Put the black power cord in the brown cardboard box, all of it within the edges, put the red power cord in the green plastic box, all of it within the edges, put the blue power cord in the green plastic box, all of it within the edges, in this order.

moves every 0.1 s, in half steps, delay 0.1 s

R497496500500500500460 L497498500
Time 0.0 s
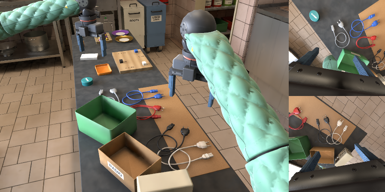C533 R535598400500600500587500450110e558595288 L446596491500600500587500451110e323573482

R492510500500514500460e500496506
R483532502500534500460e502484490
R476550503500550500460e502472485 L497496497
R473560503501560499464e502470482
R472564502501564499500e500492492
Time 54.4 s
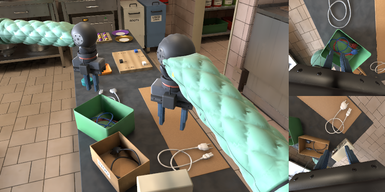C533 R519607381500600500591500459050e557582265 L450613452500600500596500471022e327566481

L497444500
L499466499
hold
hold
hold
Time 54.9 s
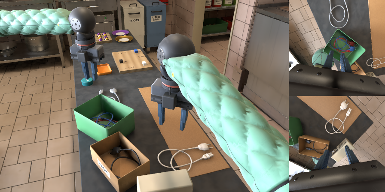C533 R520607381500600500591500459050e557582265 L450606452500600500596500471022e327562480

hold
hold
L496498498
hold
hold
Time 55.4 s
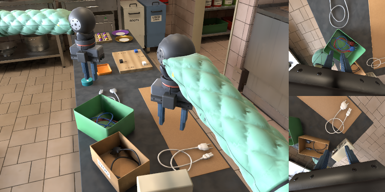C533 R519607381500600500591500459050e557582265 L450606451500600500596500471022e327562480

L497498500
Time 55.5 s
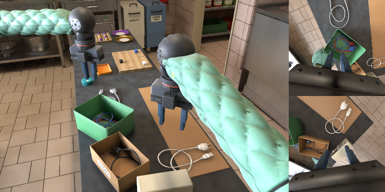C533 R519607381500600500591500459050e557582265 L450606451500600500596500471022e327562480

hold
hold
hold
hold
hold
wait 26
done
